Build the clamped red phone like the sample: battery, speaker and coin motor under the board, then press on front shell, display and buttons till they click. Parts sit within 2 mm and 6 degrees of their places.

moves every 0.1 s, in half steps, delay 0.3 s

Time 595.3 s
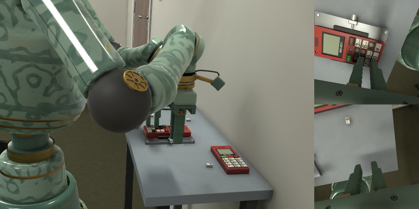C518 R517578436501600500520500402020e490535370 L503594496500600501402500478015e463552553

L459500537500520500500e469506537
L444506551500528500500e451510551
L451508545500526500500e454506544
L465510531502518501500e466502529
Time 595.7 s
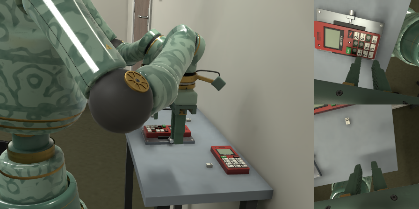C518 R517578436501600500520500402020e490535370 L500589499500600501401500483027e465550557

L481506514e481502514
L494502504
L500500500499502502500
L500500500
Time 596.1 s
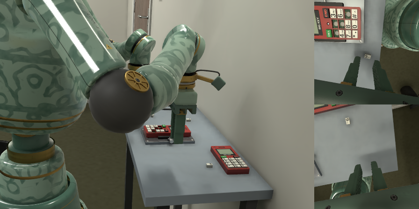C518 R517578436501600500520500402020e491535370 L490591507500600502400500500027e455552566

L500500500500500500500
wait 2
L500520500
L499540502
L498540499
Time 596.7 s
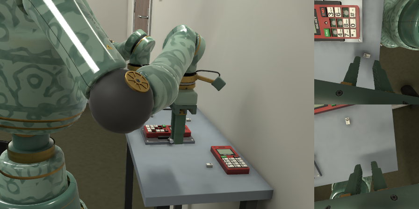C518 R517578436501600500520500402020e490535370 L490591508500600501400500501027e454552567

L498530499
L500516500
L500506500
hold
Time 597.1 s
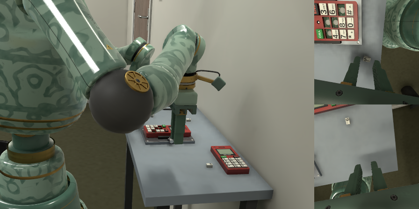C518 R517578436501600500520500402020e490535370 L490597508499600502400499501027e450554565

hold
hold
hold
hold
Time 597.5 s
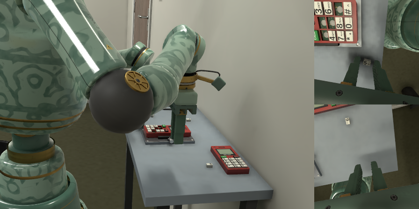C518 R517578436501600500520500402020e490535370 L490600508499600501400499501027e449555565

L500500500500500500493
hold
L498500499500500500493
hold
L500498500500500500494
hold
L500488500
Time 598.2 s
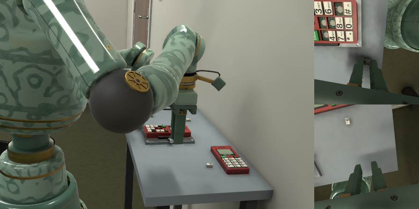C518 R517578436501600500520500402020e490535370 L490600508499600501400499501014e449555565

L497470501
L500456500500494500500
L504454495500482500500
L514464486500456500500e534488490
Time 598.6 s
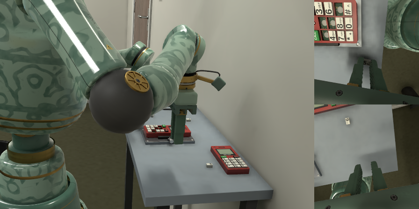C518 R517578436501600500520500402020e490535370 L490599508499600501400499501014e450555565

L524480478500426500500e535492478
L529492471500408500500e535492473
L530496469500402500500e534494471
L530496469500400500500e529494471
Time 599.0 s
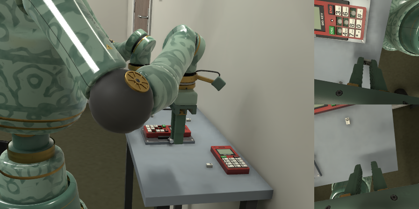C518 R517578436501600500520500402020e490535370 L491590506500600501401500483014e456552565

L531498472498400499500e527494470
L531502472498400499500e523496471
L529504471500400500500e522498468
L526504474500414500500e517498470
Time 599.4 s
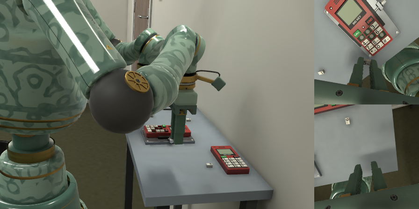C518 R517578436501600500520500402020e490535370 L498588500500600502437502422014e464550559

L519504480498438499500
L511502489498462499500
L503500497
hold
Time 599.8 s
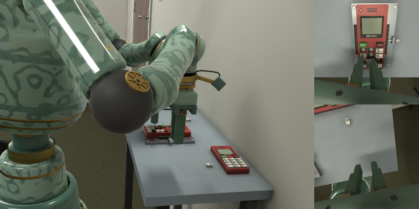C518 R517578436501600500520500402020e491535370 L504589494499600502498502400014e468549552

hold
hold
hold
L498506499
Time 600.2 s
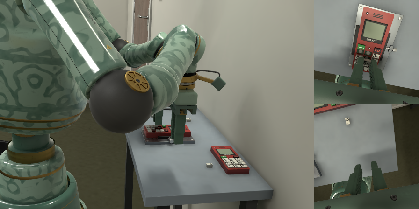C518 R517578436501600500520500402020e490535370 L507590492499600501521501402014e469549551

L498514499
L500514500
L500510500501500498500
L500508500
L500508500
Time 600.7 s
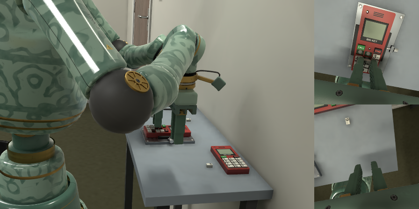C518 R517578436501600500520500402020e490535370 L506591492499600501521502402014e468550550

hold
hold
hold
L500502500500500500510
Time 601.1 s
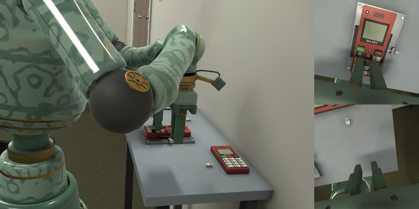C518 R517578436501600500520500402020e490535370 L506593492500600502521502402014e467551550

L500502500500500500506
hold
hold
L498500499
L497494501
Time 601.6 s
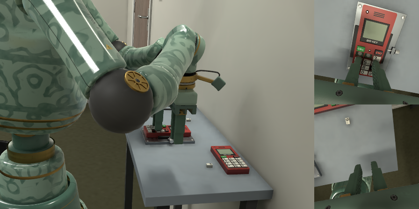C518 R517578436501600500520500402020e490535370 L507594492500600502521502402020e467551550

L500486500
L504488486500498500500
L504496474
L504506480
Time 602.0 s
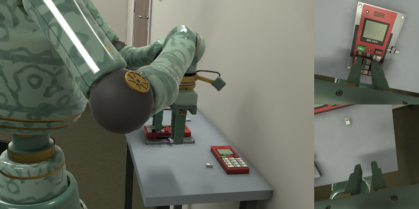C518 R517578436501600500520500402020e490535370 L506593492500600502521502402020e467551550

L502514494
L500520500e486512492
L499522502
L499524502
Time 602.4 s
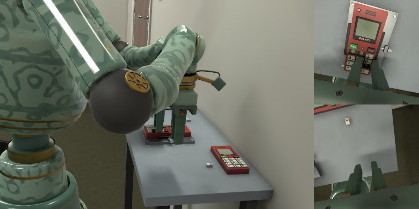C518 R517578436501600500520500402020e490535370 L507593489499600502522502402020e469550547

hold
hold
hold
L499492502
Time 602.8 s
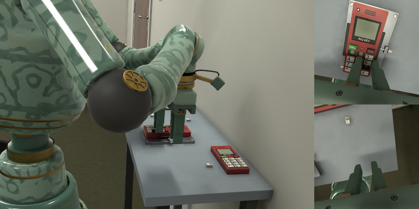C518 R517578436501600500520500402020e490535370 L507594489500600502522502402020e468551546

L498466504500502500500
L506462511498512499500
L514478523498526499507
L528488546500554500500e498494525
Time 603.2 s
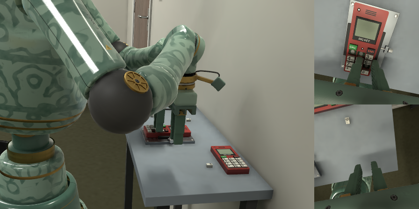C518 R517578436501600500520500402020e490535370 L507593489499600503522503402020e469551546

L543488570500580500500e496492535
L550490579500590500500e495490539
L551494582500592500500e494492534
L549502581500592500500e492494529
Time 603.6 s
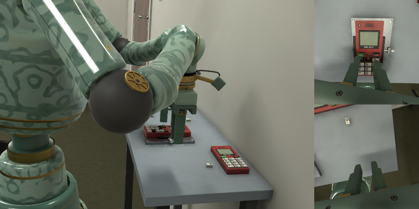C518 R517578436501600500520500402020e491535370 L511587494500600502500502400027e471548550

L550508579500592500500e493494523
L550514579500592500500e496494520
L546518577501588498500e499494517
L538516561501570498500e499494513
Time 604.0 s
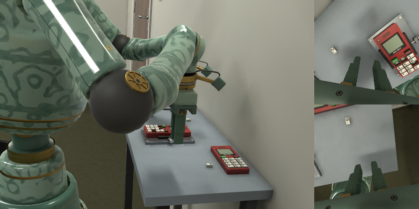C518 R517578436501600500520500402020e491535370 L523586514499600501430500429027e470546558

L524510540501548498500
L512504518501526498500
hold
L500500500
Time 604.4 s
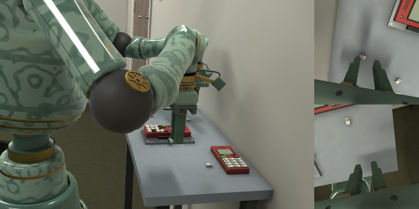C518 R517578436501600500520500402020e491535370 L532590529499600501402499479027e469544562

hold
hold
L498520499
L498540499
L498540499
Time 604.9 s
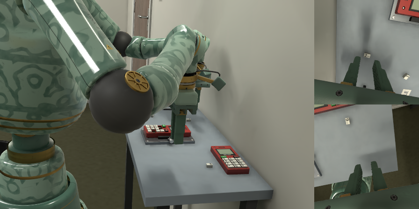C518 R517578436501600500520500402020e490535370 L533590531500600501401500486027e469544562

L500530500
L500516500
L498506499
hold
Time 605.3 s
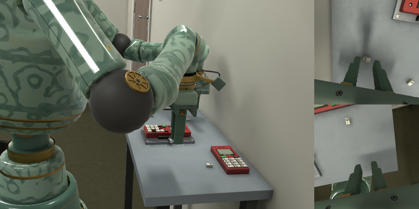C518 R517578436501600500520500402020e490535370 L533596531500600501401500486027e468546561

hold
hold
hold
hold
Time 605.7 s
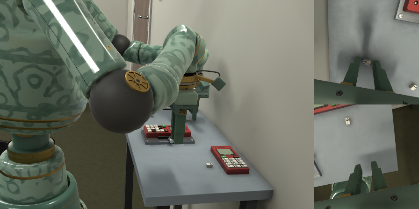C518 R517578436501600500520500402020e490535370 L533599531500600501401500486027e468546560

L500500500500500500493
hold
L500498500500500500493
hold
L498500499500500500494
hold
L500490500
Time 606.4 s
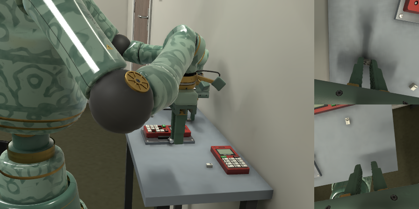C518 R517578436501600500520500402020e490535370 L533599531500600501401500486014e468546560

L499470502
L497456497500494500500
L490456487500482500500
L478462469500460500500
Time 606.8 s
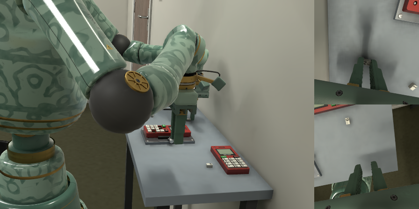C518 R517578436501600500520500402020e490535370 L533598530500600501401500486014e468546560

L466474447499432502500
L457484432499416502500
L453490426499410502500e497514475
L453496426499408502500e499514471
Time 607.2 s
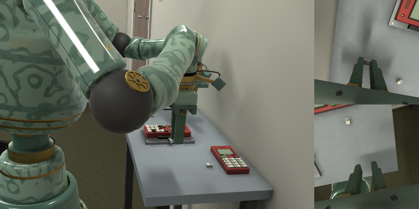C518 R517578436501600500520500402020e490535370 L531589527501600501405501470014e469545562

L454500429500408500500e501512472
L454504429500408500500e500510470
L454508427499408502500e499512465
L459508437499420502500e499512467
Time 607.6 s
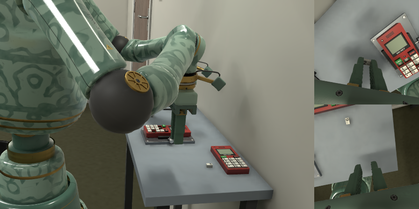C518 R517578436501600500520500402020e491535370 L521587512500600501443501418014e468547557

L469508455500440500500
L483504473498464499500
hold
L498500499
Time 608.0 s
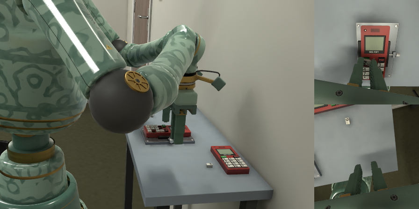C518 R517578436501600500520500402020e490535370 L512589497499600502505502400014e468550550

L500500500
hold
hold
hold
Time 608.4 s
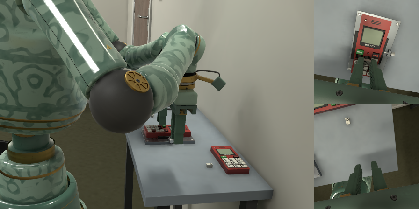C518 R517578436501600500520500402020e491535370 L509590493500600501521501402014e468551548

L500506500500498500500
L500514500
L498514499
L498510499
L498510499
L500508500
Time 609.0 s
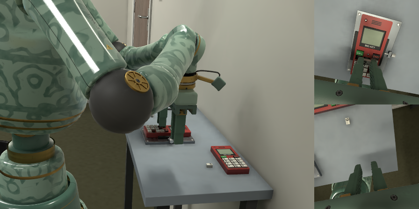C518 R517578436501600500520500402020e490535370 L510591493499600501522502402014e467551548

L500504500
hold
hold
L499502502500500500510
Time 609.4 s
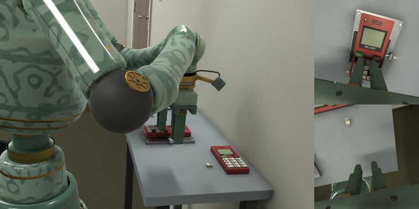C518 R517578436501600500520500402020e490535370 L509594493499600501522501402014e466552547

L499502502500500500506
hold
hold
L498498499
L498490499
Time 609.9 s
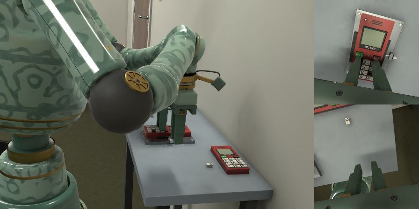C518 R517578436501600500520500402020e490535370 L509594493500600501521502402020e466552548

L501486492
L504490480500498500500
L505502478
L503512488
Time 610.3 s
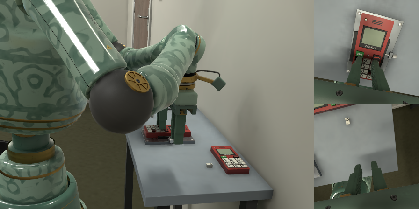C518 R517578436501600500520500402020e490535370 L509593493499600501522502402020e466552548

L501518498
L500522500
L499524502
L499524502
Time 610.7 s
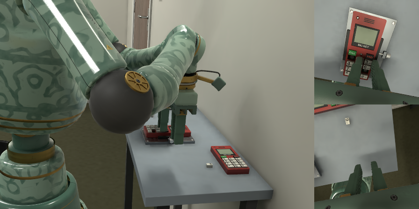C518 R517578436501600500520500402020e491535370 L510593489499600501522502403020e468552545

hold
hold
L499492502500500500500
L498466504e508494506
L498462514498504499500
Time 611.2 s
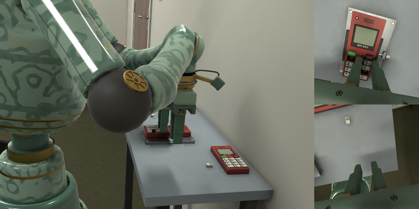C518 R517578436501600500520500402020e490535370 L510594489500600502522502403020e468552544

L493478534500508500507
L487486568500518500500
L483488599500526500500e466496583
L479494613500530500500e451498588
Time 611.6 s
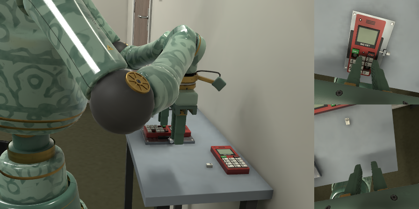C518 R517578436501600500520500402020e491535370 L510588492500600502520502402020e469551546

L479502615500530500500e441496584
L479512615502530501500e433496574
L480518611502530501500e430496564
L484518586502524501500e442496545
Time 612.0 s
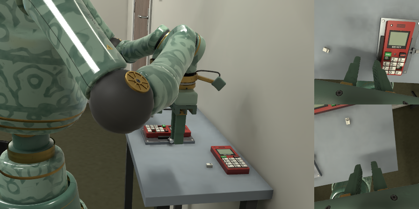C518 R517578436501600500520500402020e491535370 L506586513500600501501501400027e462550562

L489514558502516501500e463498528
L495508528
hold
L500500500500500500500
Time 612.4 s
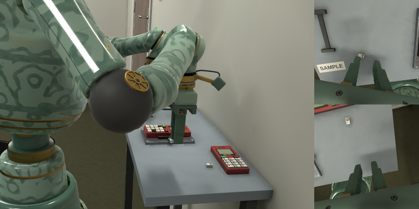C518 R517578436501600500520500402020e490535370 L503589532500600501483501402027e448549576

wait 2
L498520499
L498540499
L500540500
L500530500
